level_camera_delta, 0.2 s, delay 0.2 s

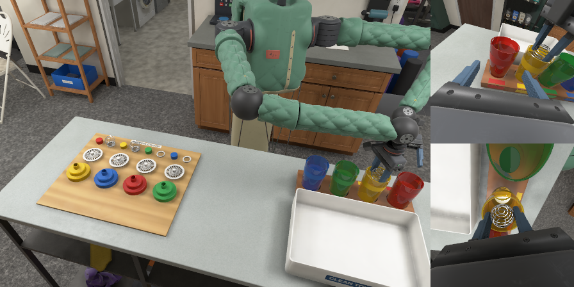R 604 829 748, 0 100 0, -16 0 99, 46. L 738 834 819, -24 34 -91, -97 0 25, 92. Base. Camera 987, 1 67 74, 100 -1 0

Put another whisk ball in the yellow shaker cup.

R501517501500500500515 L500500500
